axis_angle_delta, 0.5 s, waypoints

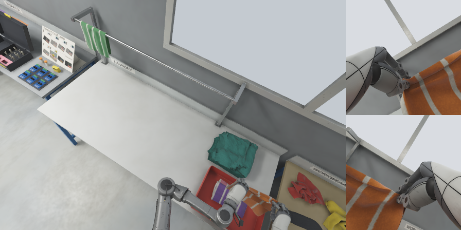R 655 -141 418, 76 8 -64, 65 -2 76, 0, tips 17 43 134, 27 55 136, 4 53 135, -11 49 131. L 662 46 418, 76 -12 -64, -64 2 -77, 0, tips 17 -43 133, 26 -55 136, 2 -53 134, -12 -49 131. Base. Camera 203 360 1461, 50 20 -84, 52 -85 11

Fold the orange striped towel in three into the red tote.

right position: 0.0 0.1 0.0; rotation: -0.89 -0.36 -0.29 0.1; thumb: 0.6 4.1 -2.3; index: -0.9 -2.6 -1.4; middle: 0.1 -1.3 -0.7; ring: 0.0 0.3 0.1
left position: 0.0 0.1 0.0; rotation: -0.81 -0.47 -0.35 0.1; thumb: 0.5 -3.8 -2.2; index: -0.8 2.5 -1.3; middle: 0.3 1.1 -0.6; ring: 0.0 -0.2 0.1
base: 0.0 -1.7 0.0
